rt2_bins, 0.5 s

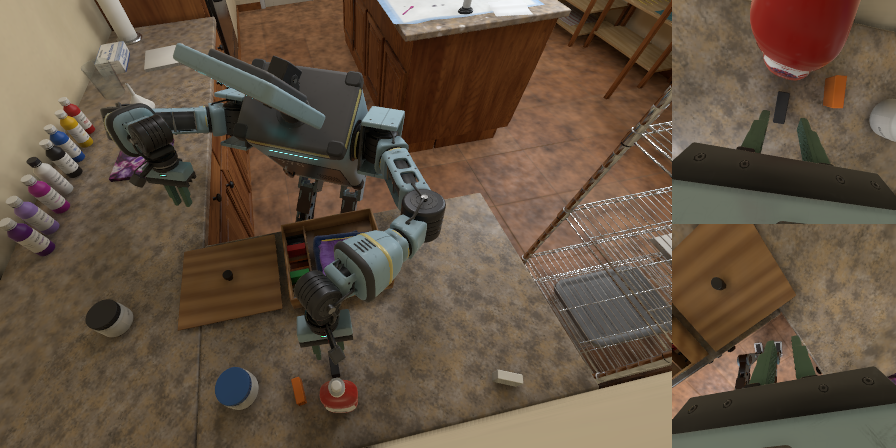R 441 -221 1094, 16 0 -99, 16 -99 2, 22. L 672 288 999, 23 12 -96, 44 -90 0, 40. Base. Camera 825 398 1763, -53 -23 -82, -32 95 -5

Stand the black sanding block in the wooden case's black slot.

0 128 128 128 128 128 128 204 138 134 122 128 127 133 163 128 128 128
